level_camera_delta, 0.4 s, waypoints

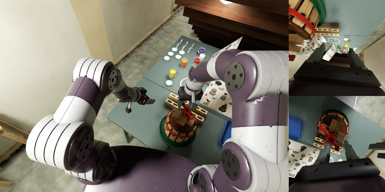R 205 605 362, 0 100 0, -100 0 -4, 46. L 22 675 457, 52 74 43, -66 1 75, 74. Base. Camera 969, 0 82 57, 100 0 0

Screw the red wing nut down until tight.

R519525484500504499510 L501500500500500500500 B500500500
